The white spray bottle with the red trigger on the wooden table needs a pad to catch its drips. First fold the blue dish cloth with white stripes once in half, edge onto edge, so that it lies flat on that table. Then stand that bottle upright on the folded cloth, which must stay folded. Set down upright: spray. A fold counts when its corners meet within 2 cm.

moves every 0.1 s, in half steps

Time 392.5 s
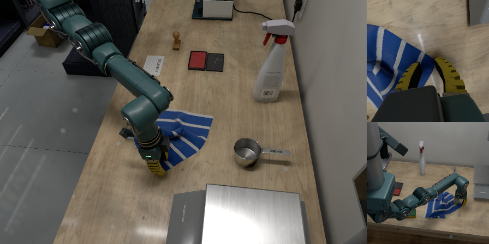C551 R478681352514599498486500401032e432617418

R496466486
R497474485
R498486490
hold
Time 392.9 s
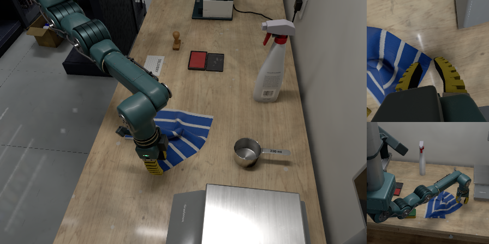C551 R477676350514599498486500401032e432613416

R500500500
hold
hold
R507514501501496498500
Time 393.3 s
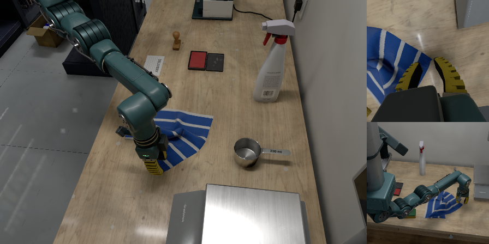C551 R477677350514599498486500401032e432613416

R512528502500492497500
R509528502500492497500
R504524501
R501520498
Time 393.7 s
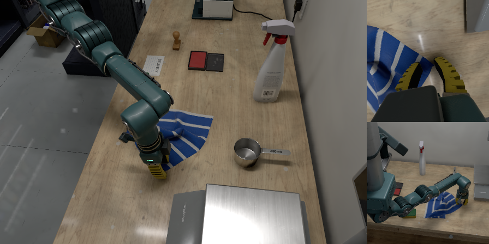C551 R479683350516599499490500400032e433613415

R500520500
R500512500
R500506500500500500491
R499506504e496514507
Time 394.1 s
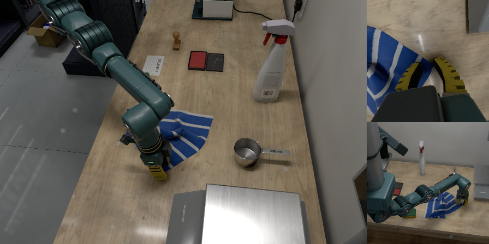C551 R479684350516599499491501400026e433613415

R498506509500500500490e495522509
R500508510500500500490
R500508510499500502490
R500506513499500502492
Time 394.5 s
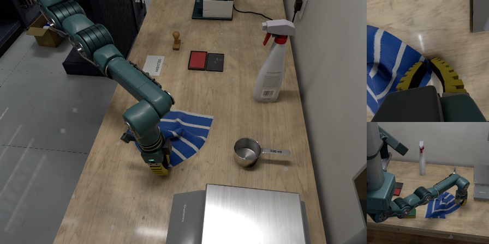C551 R479685352516599498490500400010e433617416

R499506514500500500493
R498502509500500500495
R499500504
hold
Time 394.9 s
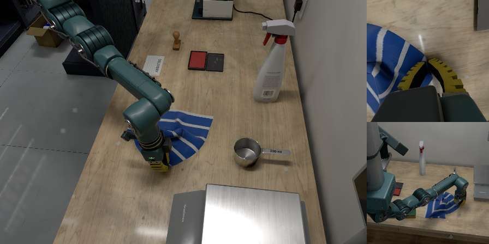C551 R479685353516599498490500400001e432619418

hold
hold
R504480508499504502500
R506460518494510501500
R510444529490516500500
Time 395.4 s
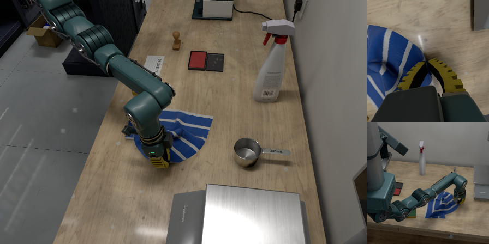C551 R480680355515599496487498401001e431621421

R509436539490522500500
R518440544487526500500
R524454546483530502500
R527464548483532502500
